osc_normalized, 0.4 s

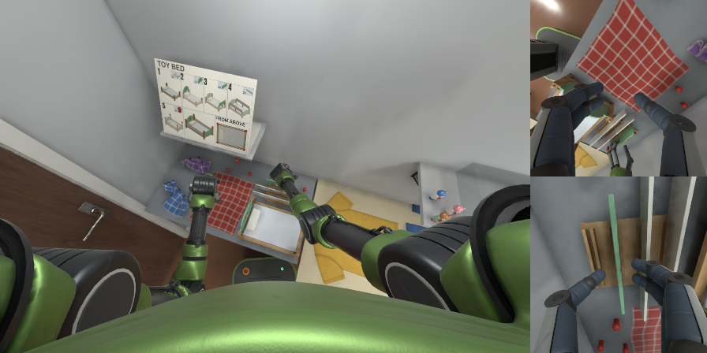R 583 -123 77, 0 0 -100, -93 37 0, 36, tips 0 -27 146, 12 26 147, -12 26 147. L 463 208 234, 0 0 -100, 97 22 0, 42, tips 0 30 145, 12 -29 147, -12 -29 147. Base. Camera 98 -3 1066, 47 -3 -88, -6 -100 0

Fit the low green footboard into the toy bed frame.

[0.002, 0.002, -0.088, 0.000, 0.000, 0.000, 0.42, 0.000, 0.000, 0.000, 0.000, 0.000, 0.000, 0.000, 0.000, 0.000, 0.000, 0.000, 0.000, 0.000, 0.000, 0.000, 0.34, 0.000, 0.000, 0.000, 0.000, 0.000, 0.000, 0.000, 0.000, 0.000, 0.000, 0.000, 0.000]
